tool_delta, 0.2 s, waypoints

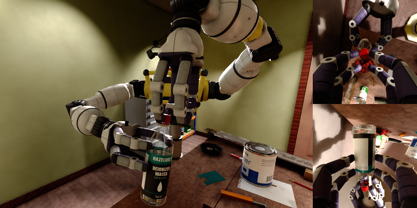R -1 230 417, 71 -2 -71, 69 23 68, 65, tips 30 -45 234, 29 45 234, -29 46 234, -29 -46 234. L 51 117 420, -13 97 -21, 42 24 87, 35, tips 29 26 235, 29 -34 235, -29 -25 235, -29 24 235. Camera 396, 0 19 98, 100 0 0

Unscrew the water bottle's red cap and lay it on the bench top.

R499500500500500500485t500518495i500474493m500473493r500526493 L500500500500500500499t500501500i500500500m500505500r500495500
